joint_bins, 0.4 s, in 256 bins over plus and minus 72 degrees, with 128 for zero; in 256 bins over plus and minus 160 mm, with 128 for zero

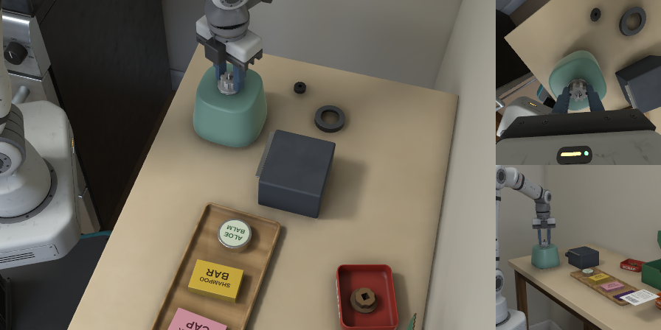R joints -2 7 109 0 65 -36, 495 13 122, 0 0 -100, 61 -79 0, 32. Torso joints 385. Camera 347 -834 1077, 12 56 -82, 98 -20 0

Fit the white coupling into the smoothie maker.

128 128 128 128 128 128 98 128
